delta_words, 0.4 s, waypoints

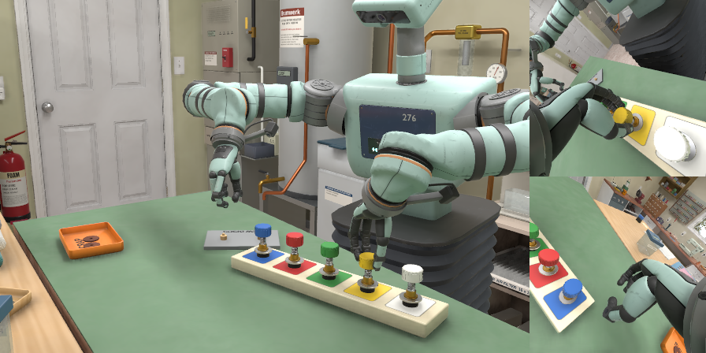R -63 284 942, 16 98 -7, -43 0 -90, 15, tips 14 20 91, 14 59 92, 5 37 62. L 166 322 785, 0 100 0, 33 0 -94, 29, tips 13 -18 105, 21 -60 105, 6 -61 105. Base. Camera 1263, 0 23 97, 100 0 0

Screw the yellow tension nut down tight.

R right 1 open 1t500499500i500500500m500500500 L right 1 near 1 ccw 44 open 4t499503499i499498500m500500500 B500500500
